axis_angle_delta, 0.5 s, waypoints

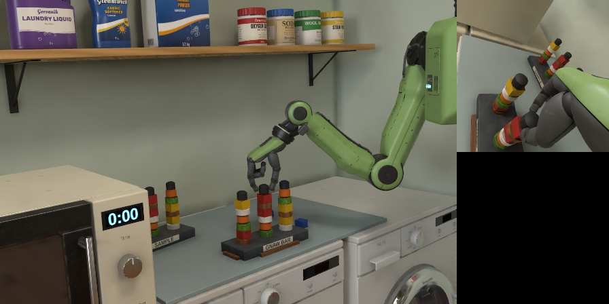R 531 -138 181, 0 0 -100, 100 6 0, 17, tips 14 24 124, 15 67 125, 7 45 69, -10 42 61. Base. Camera 587 1205 508, 3 -99 -17, -100 -2 -5

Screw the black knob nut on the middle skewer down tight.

position: 0.0 0.0 0.0; rotation: -0.78 0.34 -0.53 0.1; gripper: 0.4; thumb: -1.5 1.0 0.0; index: 1.5 -0.9 0.0; middle: 0.0 0.0 0.0; ring: 0.0 0.0 0.0
base: 0.0 0.0 0.0
